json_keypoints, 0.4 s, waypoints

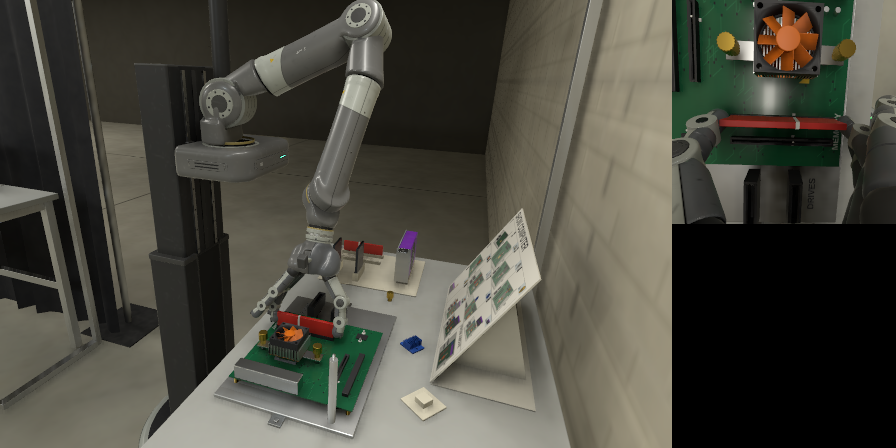R 379 -237 60, -2 -34 -94, -100 1 2, 126, tips 0 -76 176, 30 107 171, 0 73 179, -30 95 176. Base. Camera 674 -950 566, -29 89 -34, 95 32 3
{"arm": {"points": [381.1, -195.7, 172.6, 451.8, -237.5, 58.8, 306.1, -236.6, 61.2], "thumb": [0.0, -76.0, 176.4], "index": [30.3, 106.7, 171.2], "middle": [0.0, 73.0, 178.8], "ring": [-30.3, 94.6, 175.7]}, "base": [0.0, 0.0, 0.000]}

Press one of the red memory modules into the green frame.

{"arm": {"points": [380.7, -195.9, 163.0, 444.8, -236.9, 49.3, 313.3, -237.2, 51.3], "thumb": [0.0, -40.8, 177.8], "index": [30.3, 107.2, 170.2], "middle": [0.0, 19.6, 175.0], "ring": [-30.3, 94.3, 175.9]}, "base": [0.0, -0.1, 0.000]}
